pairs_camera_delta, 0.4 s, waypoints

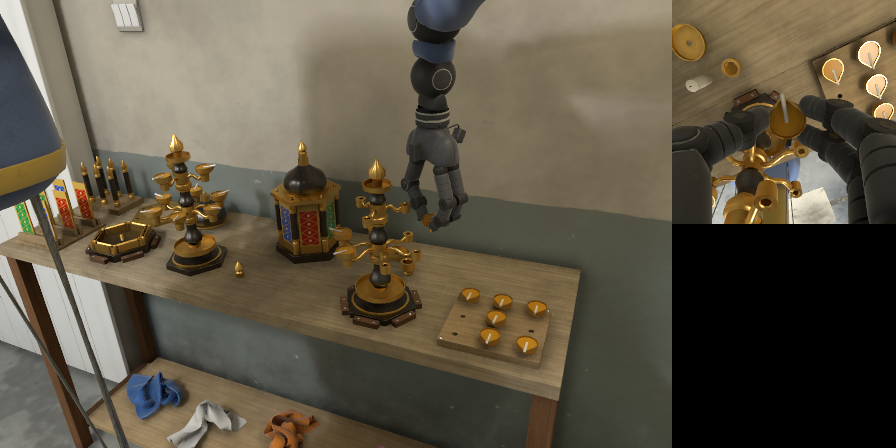R 183 -18 1062, 6 90 44, 58 32 -75, 24, tips 0 -24 176, 15 23 177, -15 24 178. Camera 643, -6 -90 -44

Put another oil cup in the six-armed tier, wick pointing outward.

position x=-38 y=-17 z=+21 rotation rx=-1.8 ry=-27.9 rz=-13.5 grip=-15 thumb thumb_x=+0 thumb_y=+18 thumb_z=-7 index index_x=+0 index_y=-14 index_z=-5 middle middle_x=+0 middle_y=-13 middle_z=-5
